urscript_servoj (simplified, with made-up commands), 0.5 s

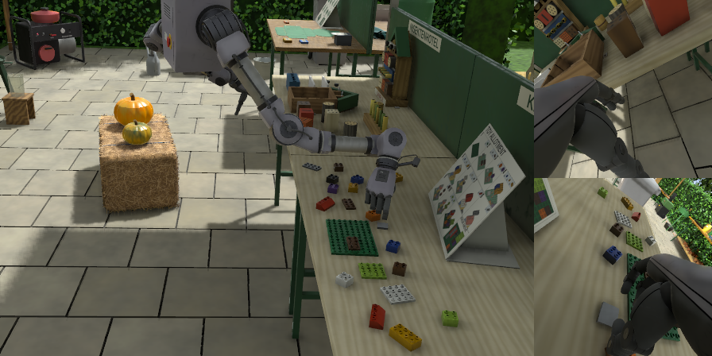R joints 26 24 58 -13 -102 112, 438 -587 37, -1 -1 -100, -61 -79 2, 22, tips 16 21 108, 23 72 110, 5 44 74, -11 40 66, -27 38 59. L joints -39 59 111 24 -30 37, 344 484 26, 0 0 -100, -100 0 0, 96, tips 15 12 123, 26 -105 124, 5 -106 125, -16 -106 122, -40 -102 103. Torso joints 490. Base. Camera -388 -1922 819, 30 86 -40, 95 -31 4
right: servoj([0.4489, 0.4237, 1.0146, -0.2259, -1.7804, 1.9573])
right: rq_move(195)
right: set_thumb([0.016, 0.021, 0.108])
right: set_index([0.023, 0.072, 0.110])
right: set_middle([0.005, 0.044, 0.074])
right: set_ring([-0.011, 0.040, 0.066])
right: set_little([-0.027, 0.038, 0.059])
left: servoj([-0.6850, 1.0261, 1.9308, 0.4158, -0.5243, 0.6475])
left: rq_move(0)
left: set_thumb([0.015, 0.012, 0.123])
left: set_index([0.026, -0.105, 0.124])
left: set_middle([0.005, -0.106, 0.125])
left: set_ring([-0.016, -0.106, 0.122])
left: set_little([-0.040, -0.102, 0.103])
set_torso([0.490])
set_base([0.000, 0.000, 0.0000])

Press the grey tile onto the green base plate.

right: servoj([0.4587, 0.4129, 0.9809, -0.2336, -1.7557, 1.9713])
right: rq_move(196)
right: set_thumb([0.016, 0.020, 0.108])
right: set_index([0.024, 0.072, 0.110])
right: set_middle([0.005, 0.043, 0.074])
left: servoj([-0.6850, 1.0264, 1.9303, 0.4183, -0.5235, 0.6460])
